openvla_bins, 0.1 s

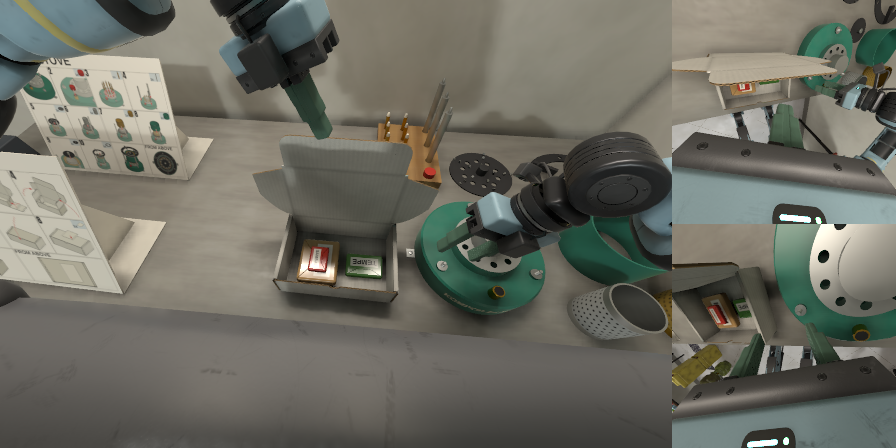R 221 46 423, -35 47 81, 93 27 24, 59. L -19 -128 313, 42 58 70, 85 1 -52, 0. Base. Head 5 58. Camera 534, 0 -53 -85

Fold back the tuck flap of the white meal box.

128 128 128 128 128 128 136 130 121 130 126 125 117 1 128 128 128 128 128
